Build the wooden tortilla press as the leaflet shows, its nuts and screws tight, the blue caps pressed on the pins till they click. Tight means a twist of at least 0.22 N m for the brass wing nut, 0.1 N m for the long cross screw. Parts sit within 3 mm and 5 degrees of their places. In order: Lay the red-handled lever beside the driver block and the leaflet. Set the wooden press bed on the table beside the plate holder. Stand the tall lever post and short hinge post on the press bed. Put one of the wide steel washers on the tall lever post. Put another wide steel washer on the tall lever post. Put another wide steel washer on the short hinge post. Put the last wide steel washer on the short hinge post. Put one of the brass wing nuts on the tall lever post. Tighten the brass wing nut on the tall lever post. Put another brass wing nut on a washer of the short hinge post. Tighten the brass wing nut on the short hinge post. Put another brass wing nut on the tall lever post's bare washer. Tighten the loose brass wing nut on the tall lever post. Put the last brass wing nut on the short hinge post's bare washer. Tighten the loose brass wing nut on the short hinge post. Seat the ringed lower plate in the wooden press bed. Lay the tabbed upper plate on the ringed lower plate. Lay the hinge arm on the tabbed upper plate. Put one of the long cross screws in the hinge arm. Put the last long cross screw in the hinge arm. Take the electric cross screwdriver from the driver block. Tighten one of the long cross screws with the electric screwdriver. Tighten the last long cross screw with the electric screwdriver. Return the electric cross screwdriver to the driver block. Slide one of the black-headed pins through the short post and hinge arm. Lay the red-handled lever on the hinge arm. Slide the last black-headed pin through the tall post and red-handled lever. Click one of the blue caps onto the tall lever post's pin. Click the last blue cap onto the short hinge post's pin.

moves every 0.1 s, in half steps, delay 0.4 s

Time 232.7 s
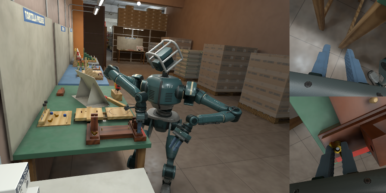C517 R501634505500600499494501600014e448555554 L554657498451582473452500588028e654603533

R500478500 L605478478519478494500
R500462500 L608476477519476494500
R500452500 L606476476517476493500
R500458500 L608476477515476492500
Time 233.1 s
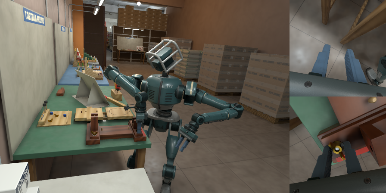C517 R501634505500600500495500600023e448555554 L567654496455586474444495583028e660598540

R502468501 L608478477515476492500
R501472510 L609478475515476492500
R505470521 L608476477515474492500
R510460540 L608474477516474491500
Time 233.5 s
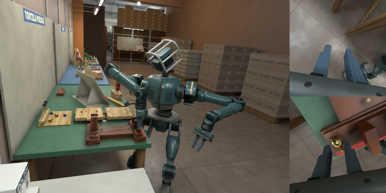C517 R501627505501600500495500600023e448552556 L590649491463590479430487570025e667591551

R518454560 L608476477515474490500
R523462579 L606478476512474491500
R526476591 L609476475512474491500
R526490594e494468536 L608476477512474491500
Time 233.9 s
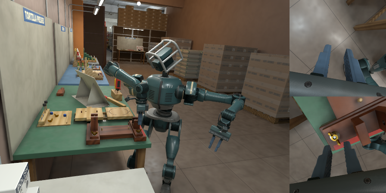C517 R502620507501600500495500600023e447549558 L613643486471594484418484554025e670587558

R525498589 L608476477511474488500
R519502570502500501500 L609476475511474488500
R513502543 L607476474510474490500
R506500522 L607478474508474489500
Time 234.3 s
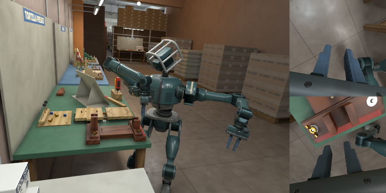C517 R506612523501600499495501600023e445542566 L637638481479597489408485536025e670586559

L609476475508474486500
R500500500500498500500e500500500 L606476476508474486500e474498447
L594478478507476488500
R500502500500500500500 L573482483506482489500
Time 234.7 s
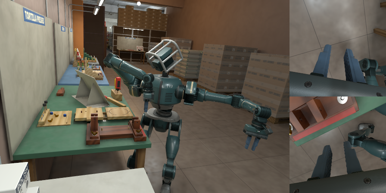C517 R510612538500600500495500600023e445537571 L660632476488599494402489516025e668587554

L548490487505488491500
R500500500 L524496493
hold
L503500499
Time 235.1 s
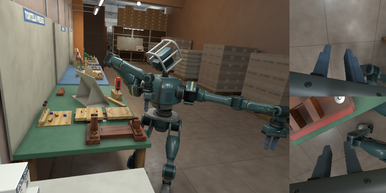C517 R511612539500600500495500600023e445537571 L682627472496600498400496497025e663588543

hold
hold
B500500495
B500500486
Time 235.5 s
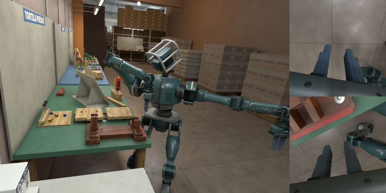C517 R511612539500600500495500600023e445537571 L688626470499600500400499492025e660586538

B500500476
B500500467
B499500458
B499501449
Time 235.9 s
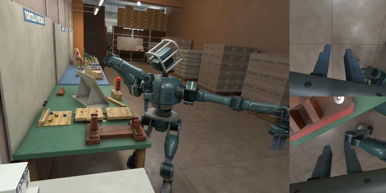C517 R510612539500600500496500600023e445537571 L687626469500600500400500493025e659586537

B499501442
B499500435
B499500429
B500501424
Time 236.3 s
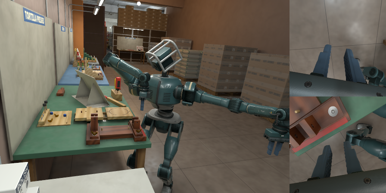C517 R503612543500600500507500600023e441537581 L671626455500600500400500503025e652586527

B500501421
B499500419
B499500419
B499501418
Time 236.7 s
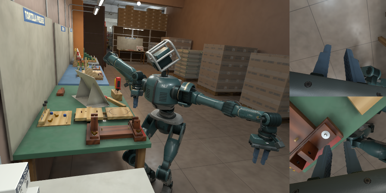C517 R491612553500600500526500596023e438537601 L638626433500600500403500523025e635586509

B499501419
B499500422
B499500427
B499501432
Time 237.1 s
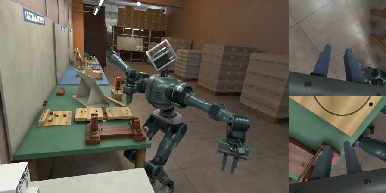C517 R479612568500600499549500587023e439537627 L593626416500600500411500546025e608586490

B499501438
B500500445
B500500452
B500500461
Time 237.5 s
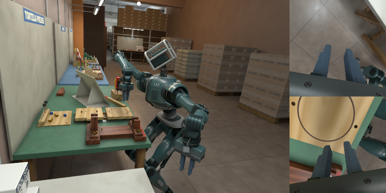C517 R471612585500600499567500574023e446537652 L547626410500600500424500565025e578586479

B499500470
B499500480
B500500490
B501500495
